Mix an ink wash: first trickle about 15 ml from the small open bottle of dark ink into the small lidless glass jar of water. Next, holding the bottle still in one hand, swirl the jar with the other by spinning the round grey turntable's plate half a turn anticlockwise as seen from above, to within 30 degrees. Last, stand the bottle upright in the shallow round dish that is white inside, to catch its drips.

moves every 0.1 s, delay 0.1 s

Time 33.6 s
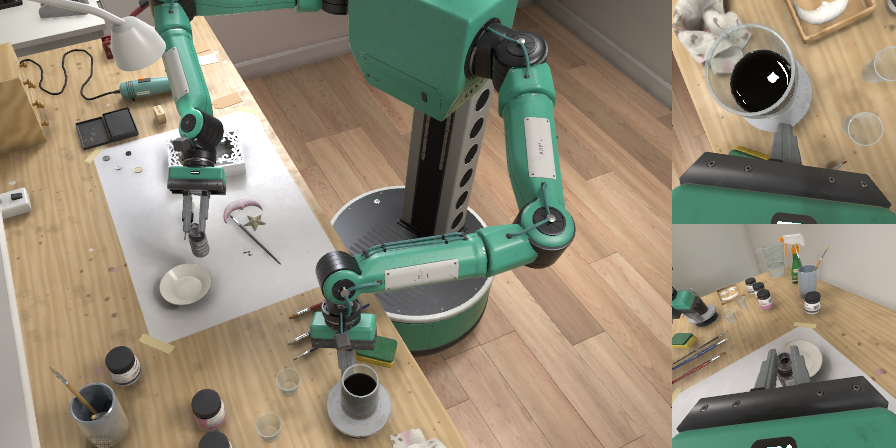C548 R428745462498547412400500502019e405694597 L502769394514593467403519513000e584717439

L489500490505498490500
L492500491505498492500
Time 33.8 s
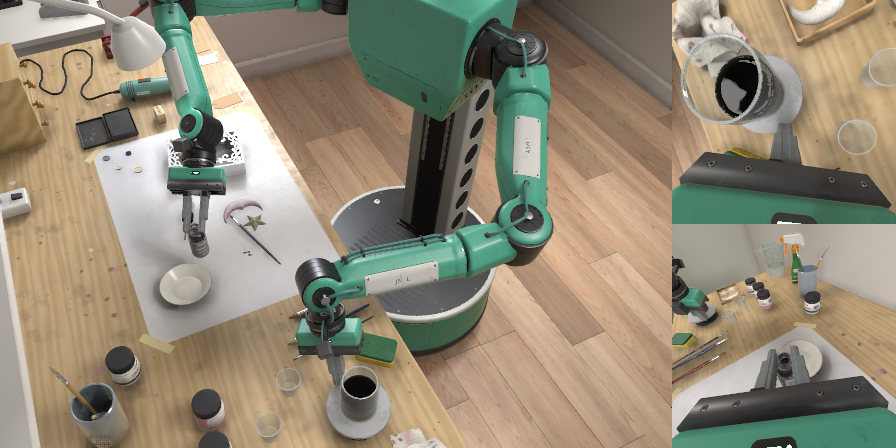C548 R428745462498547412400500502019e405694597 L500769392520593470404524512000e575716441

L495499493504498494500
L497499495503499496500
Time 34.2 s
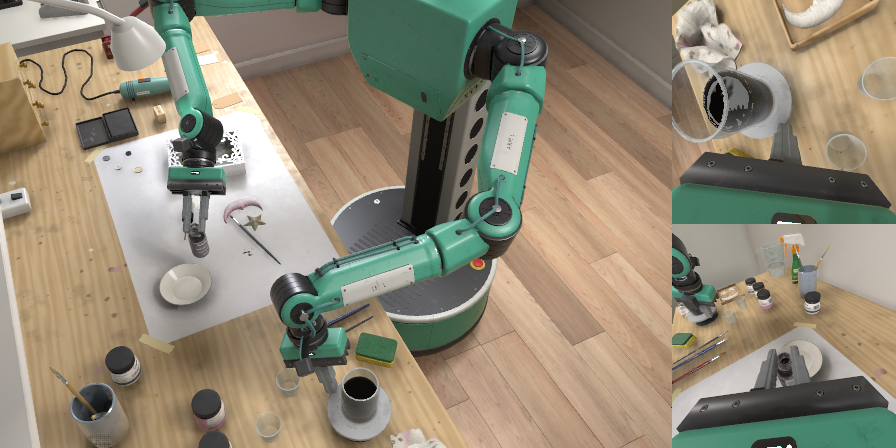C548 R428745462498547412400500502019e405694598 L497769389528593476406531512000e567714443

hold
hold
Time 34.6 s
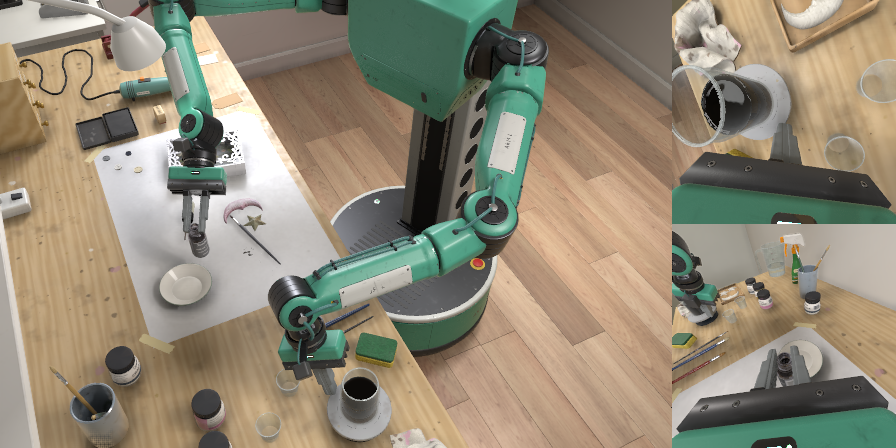C548 R428744462498547412400500502019e405694598 L497769389528593477406531512000e566714443

L502499501
hold
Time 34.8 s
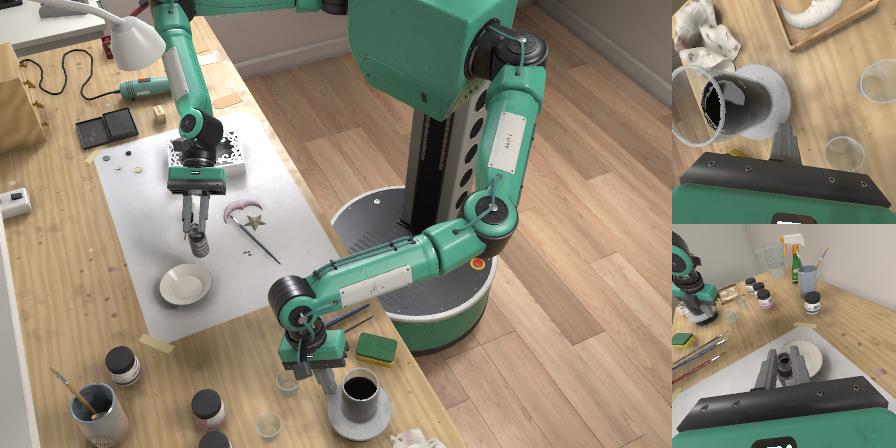C548 R428744462498547412400500502019e405694598 L497769389528593477406531512000e567714442

hold
hold
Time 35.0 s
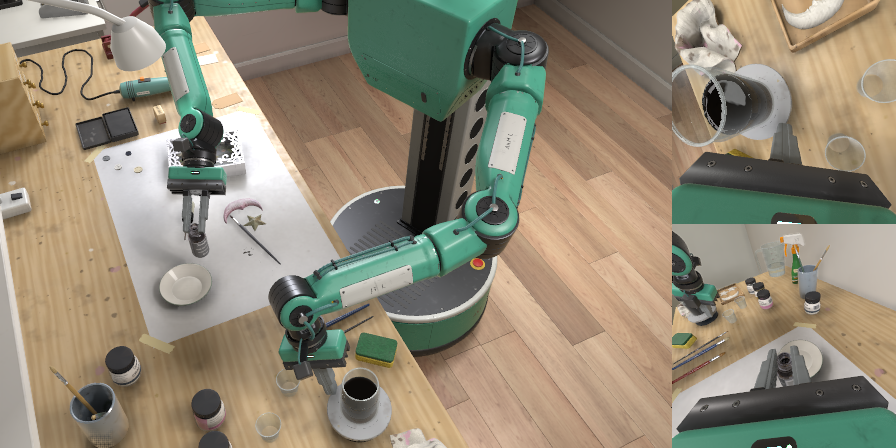C548 R428744462498547412400500502019e405694598 L498769389528593477406531512000e567714442

hold
hold
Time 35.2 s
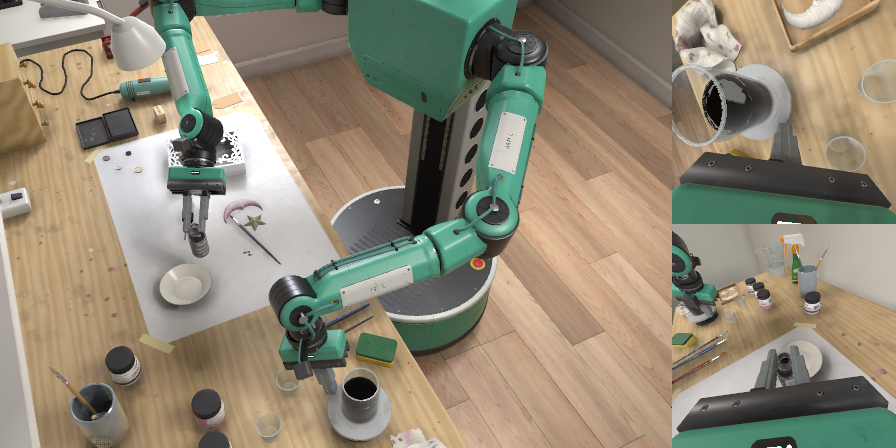C548 R428744462498547412400500502019e405694598 L498769389528593477406531512000e567714442

hold
hold
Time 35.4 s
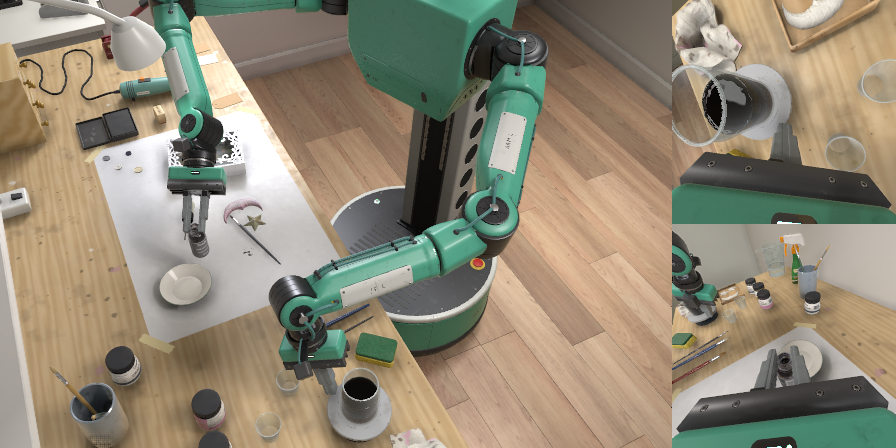C548 R428745462498547412400500502019e405694598 L498769389528593477406531512000e567714442

L499494502
R500499500 L498488503
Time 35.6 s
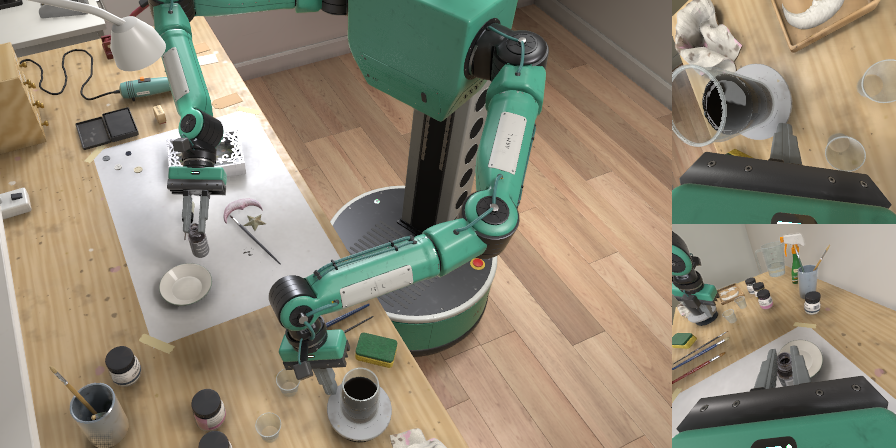C548 R428745462498547412400500502019e405694598 L498769389528593477406531512000e567714442

R498499494 L495479505
R494500486 L494473507e492486500
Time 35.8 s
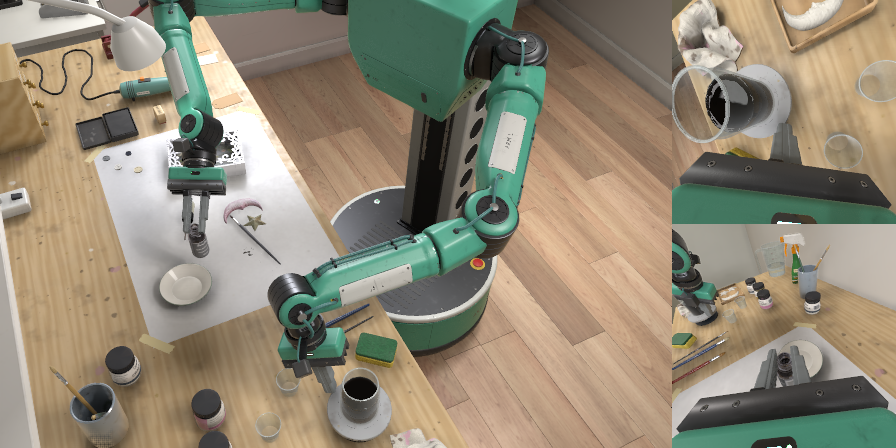C548 R428745462498547412400500502019e405694597 L497767390528593477406531512000e566713442

R491502477 L493468507e491482500
R488506472 L494467506
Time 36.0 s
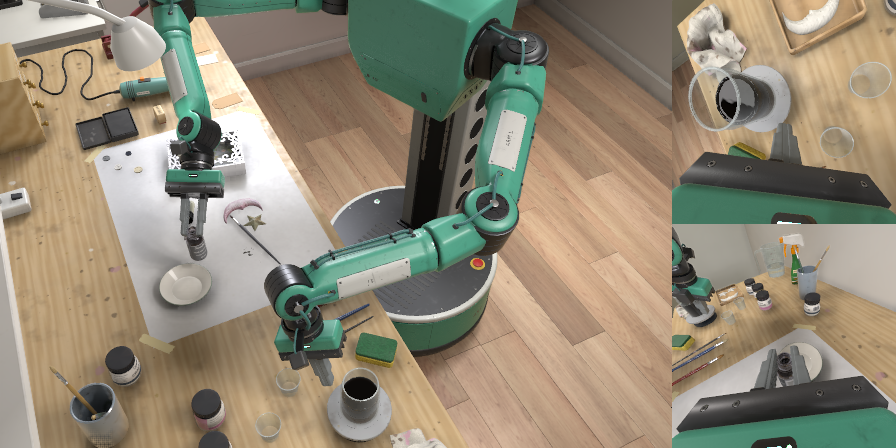C548 R426745458498547412400500502019e406693592 L495761391528593477406531512000e565709442

R490515476 L495465506
R492521483 L495463506500500500540
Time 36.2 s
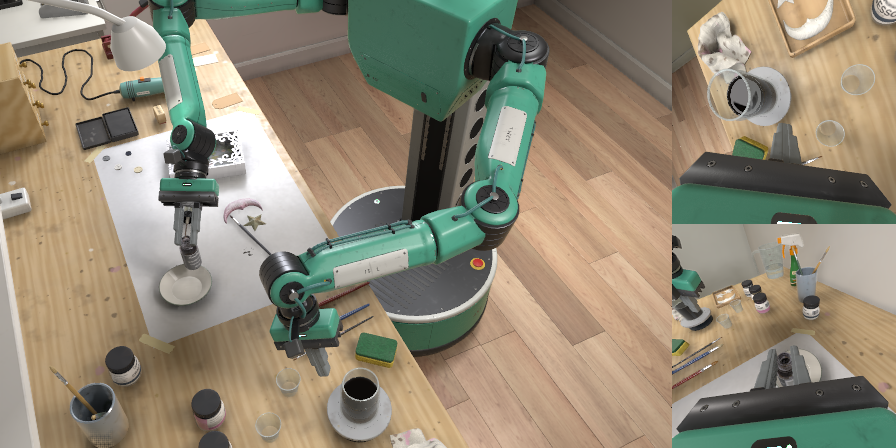C548 R424747452498547412400500502019e408693587 L494754392528593477406531512000e565706442

R496522493 L495464506500500500540
R499516498 L496466506500500500540
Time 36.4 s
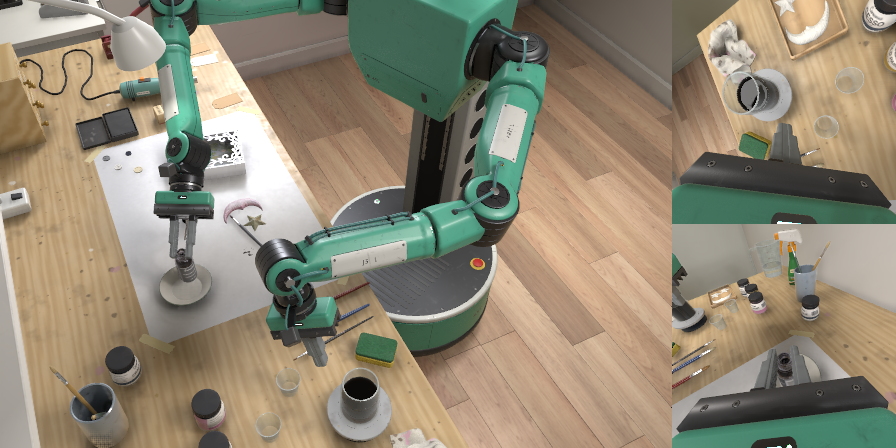C548 R422752449498547412400500502019e408697585 L493746393528593477406531512008e563702442

R501512501 L498473504500500500531
R501509501 L499480503
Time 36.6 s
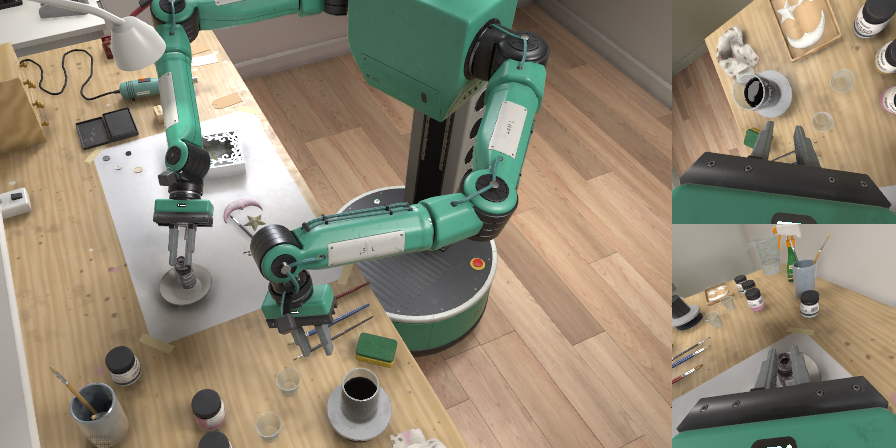C548 R422755448498547412400500502019e409699584 L492740394528593477406531512049e563699442

R501505501 L500490502
L500496501
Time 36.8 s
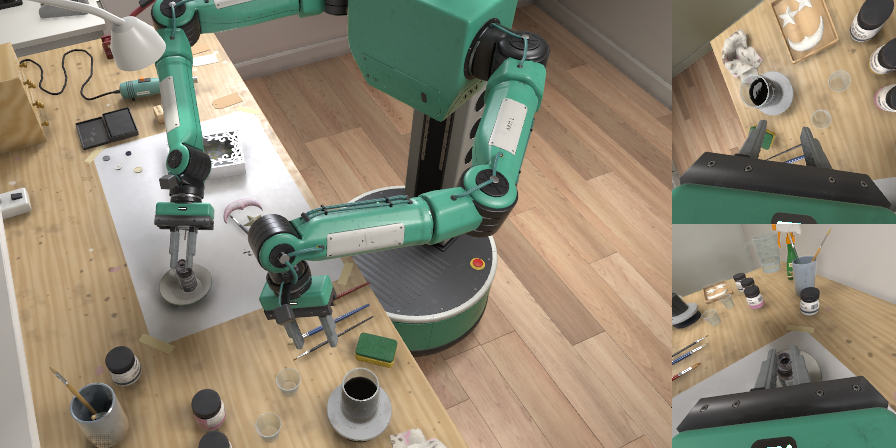C548 R422756448498547412400500502019e409701584 L492736394527593477406531512050e562698442

hold
hold
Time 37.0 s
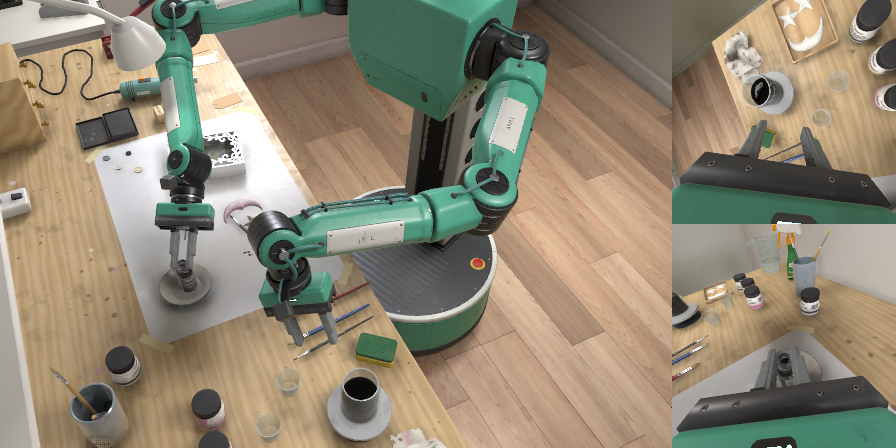C548 R422756448498547412400500502019e409701584 L491736394528593477406531512050e562698442

hold
hold
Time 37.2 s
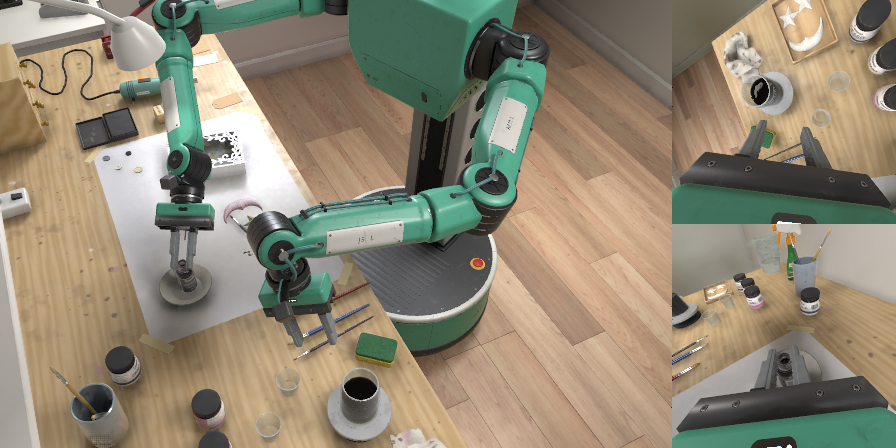C548 R422756448498547412400500502019e409701584 L491736394528593477406531512050e562698442

R500501501500500500533
R500500501
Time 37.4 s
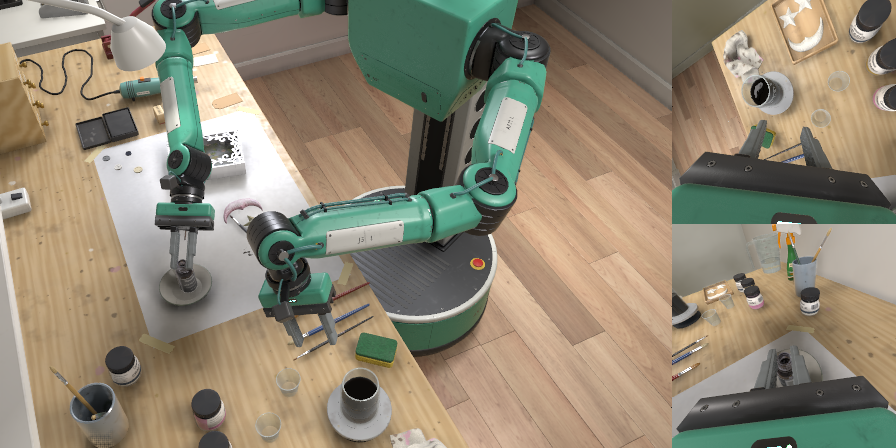C548 R422756448498547412400500502019e409701585 L491736394528593477406531512050e562698442

hold
R502497502
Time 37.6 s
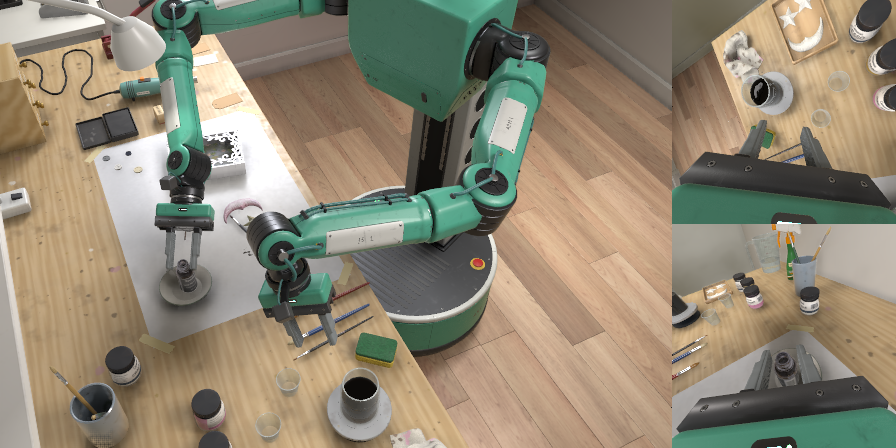C548 R422757448498547412400500502052e409701585 L491736394528593477406531512050e562698442

R502494507
R501491513
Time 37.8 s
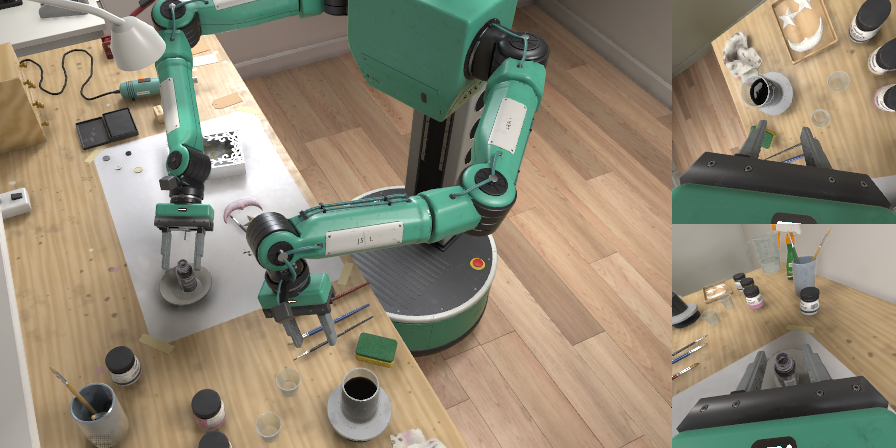C548 R422756449498547412400500502052e408701586 L491736394528593477406531512050e562698442

R500485520e494484514
R501479525e494481519
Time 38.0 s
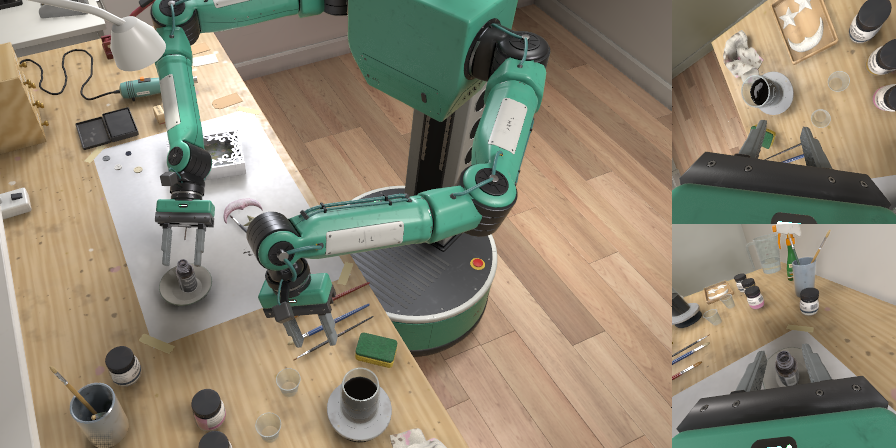C548 R422754452498547412400500502052e407698589 L491736394528593477406531512050e562698442

R501472528
R501468529
